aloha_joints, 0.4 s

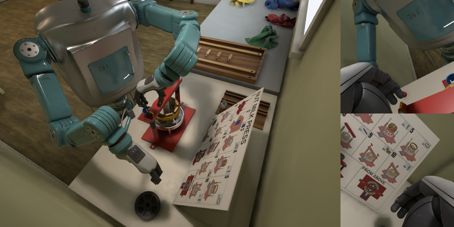R joints 59 15 -22 91 23 -94 14, 634 -177 932, 1 0 -100, 98 18 1, 33, tips 15 23 125, 21 71 125, 4 71 125. L joints 105 4 -82 58 127 -95 -82, 482 -28 1017, 0 -1 -100, 78 63 -1, 34, tips 15 -22 125, 22 -71 125, 4 -71 125. Torso joints 242. Base. Camera 857 -245 1482, -50 39 -78, 67 74 -6
[1.829, 0.072, -1.427, 1.006, 2.212, -1.666, -1.437, 0.35, 0.015, -0.022, 0.125, 0.022, -0.071, 0.125, 0.004, -0.071, 0.125, 1.037, 0.255, -0.393, 1.589, 0.409, -1.643, 0.251, 0.34, 0.015, 0.023, 0.125, 0.021, 0.071, 0.125, 0.004, 0.071, 0.125, 0.242, 0.000, 0.000, 0.000]

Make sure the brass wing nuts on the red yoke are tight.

[1.877, 0.571, -1.388, 1.639, 2.186, -1.382, -0.859, 0.30, 0.015, -0.025, 0.125, 0.021, -0.069, 0.125, 0.004, -0.069, 0.125, 0.931, 0.370, -0.322, 1.789, 0.489, -1.718, 0.255, 0.35, 0.015, 0.022, 0.125, 0.021, 0.071, 0.125, 0.004, 0.071, 0.125, 0.241, 0.000, 0.000, 0.000]
